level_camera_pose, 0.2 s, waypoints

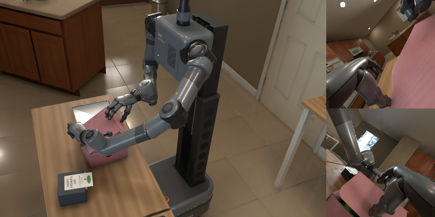R -183 956 1178, -48 78 -41, -59 -63 -51, 77, tips 17 -1 124, 28 93 125, 6 93 124, -13 40 67. L -356 1017 1104, -35 87 34, 60 48 -64, 72, tips 16 -2 124, 28 -91 125, 6 -91 125, -13 -40 67. Base. Camera 1129, 3 60 80, 100 -5 0
R454739545452578459441437449077t500500500i500500500m500500500r500500500 L411754526465587534560548436072t500500500i500500500m500500500r500500500 B500500500

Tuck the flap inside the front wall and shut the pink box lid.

R452740543452577458442436450076t500501500
